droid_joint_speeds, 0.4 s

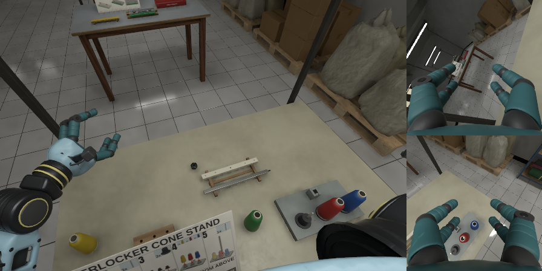R joints -30 7 84 141 42 -86 93, 181 -612 394, 46 -59 -66, -79 -62 0, 55, tips 19 -36 131, 19 36 131, -19 36 131, -19 -36 131. L joints -4 21 -11 131 35 -41 21, 514 101 411, 82 -54 -17, -41 -36 -84, 62, tips 19 39 131, 19 -39 131, -19 -39 131, -19 39 131. Torso joints 908. Base. Camera 122 -27 782, 59 -22 -78, -35 -94 0

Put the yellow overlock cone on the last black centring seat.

[0.00, 0.00, 0.00, 0.00, 0.00, 0.00, 0.00, 0.50, 0.000, 0.000, 0.000, 0.000, 0.000, 0.000, 0.000, 0.000, 0.000, 0.000, 0.000, 0.000, -0.03, -0.01, -0.01, 0.00, 0.10, -0.12, 0.13, 0.44, 0.000, 0.000, 0.000, 0.000, 0.000, 0.000, 0.000, 0.000, 0.000, 0.000, 0.000, 0.000, 0.000, 0.000, 0.000, 0.000]
